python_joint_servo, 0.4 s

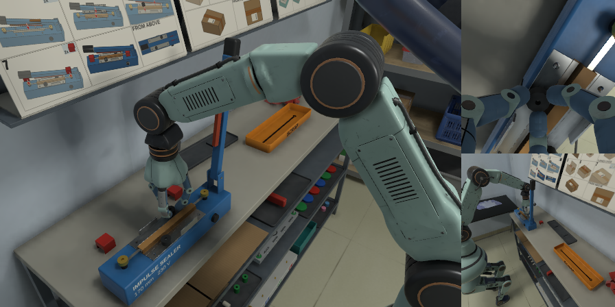R joints -10 20 87 -2 62 -168, 502 92 929, 0 1 -100, -100 2 0, 19, tips 0 -18 147, 15 9 147, -15 9 147. Torso joints 165. Base. Camera 51 498 1489, 47 -68 -57, -82 -58 1
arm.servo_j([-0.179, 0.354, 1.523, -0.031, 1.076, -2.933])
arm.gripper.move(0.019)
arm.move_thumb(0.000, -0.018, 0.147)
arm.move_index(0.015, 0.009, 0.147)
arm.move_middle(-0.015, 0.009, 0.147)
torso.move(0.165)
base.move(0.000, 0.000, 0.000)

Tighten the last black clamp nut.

arm.servo_j([-0.179, 0.354, 1.524, -0.030, 1.073, -2.394])
arm.gripper.move(0.000)
arm.move_thumb(0.000, -0.002, 0.139)
arm.move_index(-0.004, -0.002, 0.135)
arm.move_middle(0.003, -0.003, 0.136)
